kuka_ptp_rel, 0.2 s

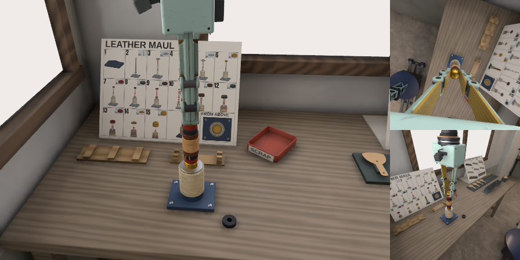R joints -48 50 77 0 53 129, 654 691 249, 0 0 -100, 99 16 0, 30. Torso joints 228. Camera 113 623 562, 83 9 -56, 10 -100 -2

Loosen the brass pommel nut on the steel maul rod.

PTP_REL {A1 0.00, A2 -0.04, A3 0.08, A4 -0.01, A5 -0.11, A6 -17.46}
GRIP(0.1)
